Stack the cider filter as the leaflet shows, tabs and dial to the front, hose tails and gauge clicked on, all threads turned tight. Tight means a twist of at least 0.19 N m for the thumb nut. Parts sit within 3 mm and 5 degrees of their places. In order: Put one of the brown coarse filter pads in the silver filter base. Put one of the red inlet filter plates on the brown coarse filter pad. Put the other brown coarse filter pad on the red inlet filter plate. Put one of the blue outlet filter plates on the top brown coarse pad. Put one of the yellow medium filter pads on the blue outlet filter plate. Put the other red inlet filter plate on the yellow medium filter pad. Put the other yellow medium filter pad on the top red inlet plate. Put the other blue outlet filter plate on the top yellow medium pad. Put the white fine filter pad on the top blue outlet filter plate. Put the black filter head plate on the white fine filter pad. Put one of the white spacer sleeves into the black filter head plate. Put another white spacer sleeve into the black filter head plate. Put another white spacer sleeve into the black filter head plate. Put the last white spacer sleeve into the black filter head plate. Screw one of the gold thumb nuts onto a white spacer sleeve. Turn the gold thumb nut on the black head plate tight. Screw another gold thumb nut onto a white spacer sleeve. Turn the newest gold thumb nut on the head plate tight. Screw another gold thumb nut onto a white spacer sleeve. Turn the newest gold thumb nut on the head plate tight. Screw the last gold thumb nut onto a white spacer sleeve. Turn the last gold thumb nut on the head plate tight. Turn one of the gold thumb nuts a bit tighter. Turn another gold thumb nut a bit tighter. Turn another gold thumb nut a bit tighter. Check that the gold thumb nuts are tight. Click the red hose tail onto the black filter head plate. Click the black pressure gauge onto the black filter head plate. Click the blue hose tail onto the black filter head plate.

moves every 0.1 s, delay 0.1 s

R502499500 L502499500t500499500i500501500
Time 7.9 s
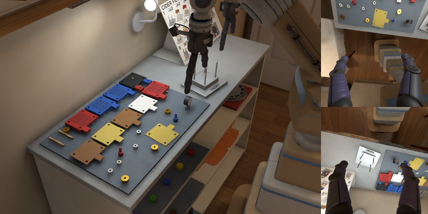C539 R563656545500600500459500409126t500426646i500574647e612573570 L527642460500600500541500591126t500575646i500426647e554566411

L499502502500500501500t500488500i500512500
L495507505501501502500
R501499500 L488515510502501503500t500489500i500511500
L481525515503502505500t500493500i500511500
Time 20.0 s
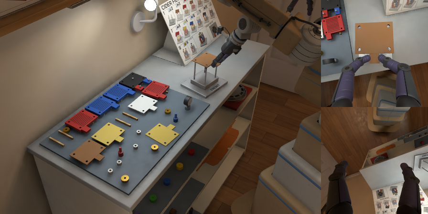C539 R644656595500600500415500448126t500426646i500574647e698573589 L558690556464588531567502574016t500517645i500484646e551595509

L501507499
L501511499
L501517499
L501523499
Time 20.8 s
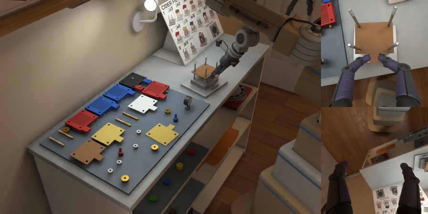C539 R644656595500600500415500448126t500426646i500574647e698573589 L558705556463588531567502574016t500517645i500484646e550607513

L501515499e495522499
L501509499t500472485i500542473
Lt500490496i500516494
Lt500501500i500499500
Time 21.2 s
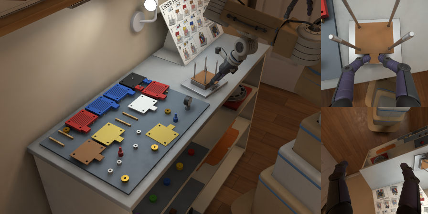C539 R644656595500600500415500448126t500426646i500574647e698573589 L558713556464588531567502574017t500517645i500483646e549615514

Lt500503500i500497500
Lt500505500i500496500
Lt500507500i500493499
Lt500506501i500494500
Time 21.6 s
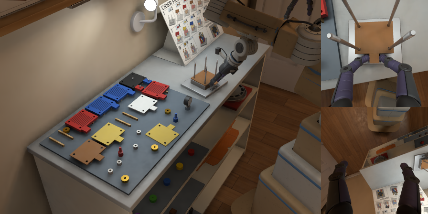C539 R644656595500600500415500448126t500426646i500574647e698573589 L558712556464588531567502574024t500520645i500480647e549615513

Lt500503501i500496500
hold
hold
L505493496
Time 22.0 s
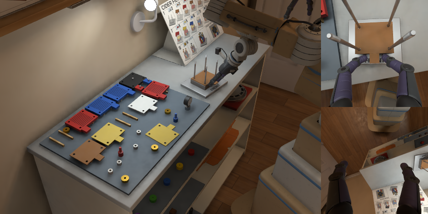C539 R644656595500600500415500448126t500426646i500574647e698573589 L558712556464588531568502574034t500526646i500475646e549615513

L508486491
L504477481500499500500
L496470471499497500500
L485469465499496500500
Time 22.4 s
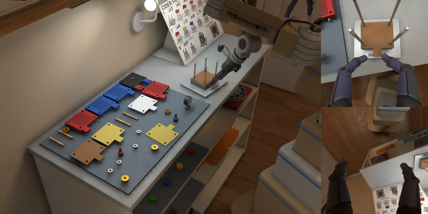C539 R644656595500600500415500448126t500426646i500574647e698573589 L559705550463588531567501574034t500526646i500475646e549611512

L475472464499495500500
L465479468499494500500
L458486475499494499500
L453494485498494497500e478501446
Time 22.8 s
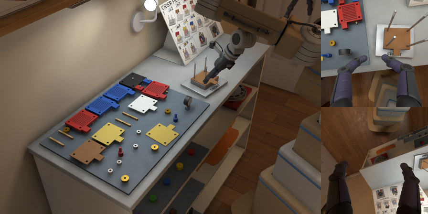C539 R644656595500600500415500448126t500426646i500574647e698573589 L547695536462588528561502579034t500526646i500475646e540602497

L449501494497494496500
L447505500497495495500
L447506502498495495500e492518475
L450505502499496496500
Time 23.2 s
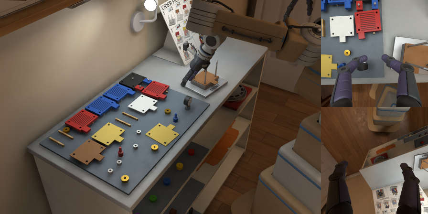C539 R644656595500600500415500448126t500426646i500574647e698573589 L524697534466592521554501584034t500526646i500475646e532605476

L454505501498496497500
L465503501499497498500
L479502501500498499500
L491500500
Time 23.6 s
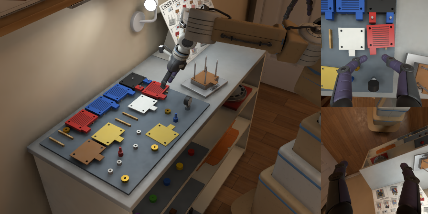C539 R644656595500600500415500448126t500426646i500574647e698573589 L506699534470594517550500587034t500526646i500475646e531610473

hold
hold
L501498500
hold
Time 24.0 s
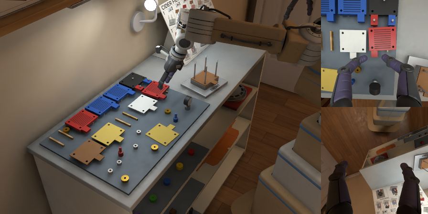C539 R644656595500600500415500448126t500426646i500574647e698573589 L504700534470594517550500587034t500526646i500475646e531610474

L502499500
L502503499
L501509499
L501519499e499516505
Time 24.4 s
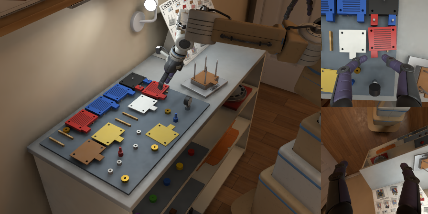C539 R644656595500600500415500448126t500426646i500574647e698573589 L504701534470594517550500587034t500526646i500475646e531610474

L501525499
L501525499
L502519500
L502512500
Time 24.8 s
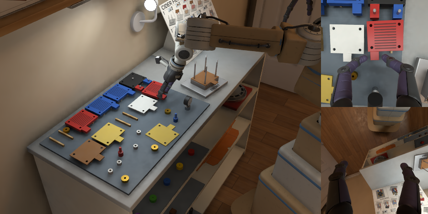C539 R644656595500600500415500448126t500426646i500574647e698573589 L504712534470594517549500587034t500526646i500475646e531617476

L501508499
hold
hold
hold
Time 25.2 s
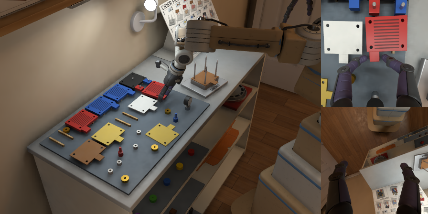C539 R644656595500600500415500448126t500426646i500574647e698573589 L504715534470594517550500587034t500526646i500475646e531619476

Lt500495500i500504500
hold
Lt500495500i500504500
Lt500495500i500504500
Lt500495500i500504500
